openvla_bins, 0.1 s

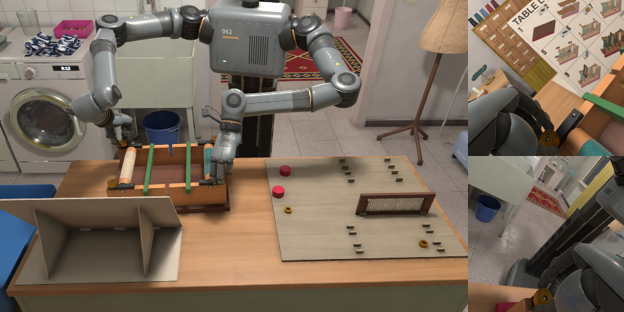R -374 -50 1255, 1 78 63, 47 -56 68, 20, tips 17 29 123, 25 66 125, 6 66 124, -14 43 56. L -42 59 1119, -2 83 56, 21 -55 81, 18, tips 18 -31 122, 25 -68 125, 6 -63 124, -14 -43 57. Base. Camera 839, 1 -80 -60

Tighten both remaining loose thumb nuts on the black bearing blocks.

128 128 128 128 128 128 13 128 127 128 128 128 128 128 128 128 128 128 128 128 128 128 128 115 118 9 128 130 129 128 128 128 128 128 128 128 128 128 128 128 128
